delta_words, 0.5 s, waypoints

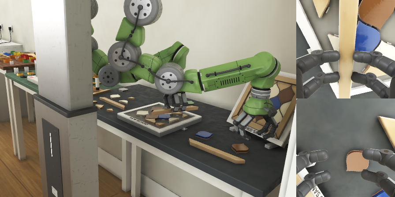R 378 403 900, 0 100 1, -98 0 -19, 47, tips 18 -31 131, 18 32 131, -18 32 131, -18 -31 131. L 126 403 1163, 0 100 0, -40 0 92, 17, tips 19 17 129, 18 -16 130, -18 -16 130, -18 16 130. Base. Camera 463, 1 29 96, 100 -3 0

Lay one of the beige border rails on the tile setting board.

R right 0 ccw 1 open 1t500500500i500499500m500500500r500501500 L right 7 down 5 near 37 ccw 18 close 15t500491496i500515492m500514493r500485493 B500500500
